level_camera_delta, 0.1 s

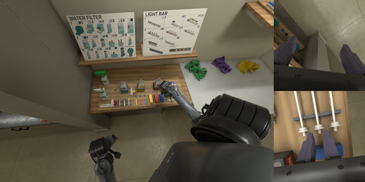R 289 890 381, 34 94 3, 10 0 -100, 21. L -173 738 -34, 0 100 0, -64 0 -77, 94. Base. Head -50 65. Camera 1815, 0 90 43, 100 0 0

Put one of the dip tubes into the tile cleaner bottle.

R500508500500500500500 L500500500 B500500500
